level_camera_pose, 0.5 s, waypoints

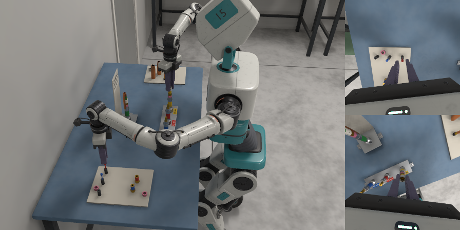R -3 1001 1489, 0 100 0, 61 0 80, 20. L -277 1070 1050, 0 100 0, -8 0 100, 24. Base. Camera 2008, 1 62 78, 100 -1 0
R499750622500600500561500580020 L431768512500600500492500600024 B500500500

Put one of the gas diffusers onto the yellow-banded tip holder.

R499755622500600500561500580032
